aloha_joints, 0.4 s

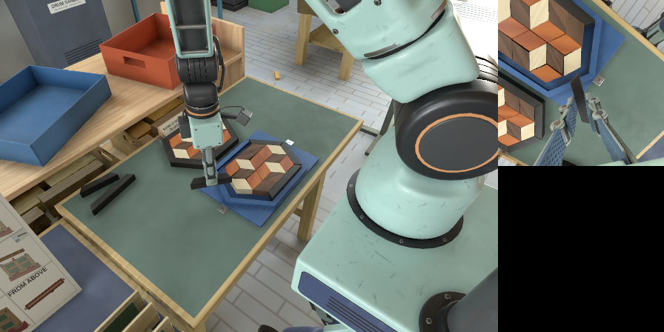R joints -22 43 -26 125 50 23 83, 416 -10 791, 0 0 -100, -78 62 0, 18. Torso joints 365. Base. Camera 28 350 1343, 43 -56 -71, -79 -61 0
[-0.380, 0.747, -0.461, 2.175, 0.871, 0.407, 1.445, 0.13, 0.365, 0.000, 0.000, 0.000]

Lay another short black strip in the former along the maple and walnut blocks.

[-0.176, 0.682, -0.362, 2.389, 1.097, 0.251, 1.369, 0.09, 0.365, 0.000, 0.000, 0.000]
